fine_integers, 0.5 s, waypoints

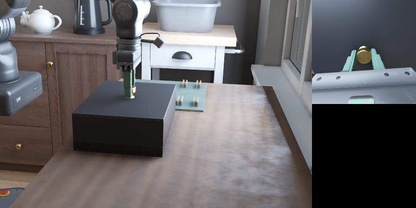R 561 -160 125, 0 0 -100, 0 -100 0, 33. Base. Camera 800 -1253 464, -14 94 -32, 99 15 1
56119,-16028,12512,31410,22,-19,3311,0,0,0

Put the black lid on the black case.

56092,-16054,12447,31414,22,27,4811,1,-5,0
